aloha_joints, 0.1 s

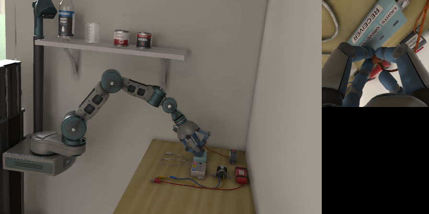R joints 18 -35 29 88 13 24 12, 798 57 53, 64 -2 -77, 76 -6 64, 18, tips 0 -16 158, 13 0 158, 0 21 124, -15 0 159. Torso joints 424. Base. Camera 802 -1598 678, -12 96 -25, 99 15 9
[0.307, -0.609, 0.499, 1.537, 0.229, 0.426, 0.204, 0.11, 0.000, -0.016, 0.158, 0.013, 0.000, 0.158, 0.000, 0.021, 0.124, -0.015, 0.000, 0.159, 0.424, 0.000, 0.000, 0.000]

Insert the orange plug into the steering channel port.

[0.302, -0.606, 0.507, 1.530, 0.229, 0.434, 0.205, 0.11, 0.000, -0.016, 0.156, 0.005, 0.000, 0.157, 0.000, 0.021, 0.124, -0.006, 0.000, 0.155, 0.424, 0.000, 0.000, 0.000]
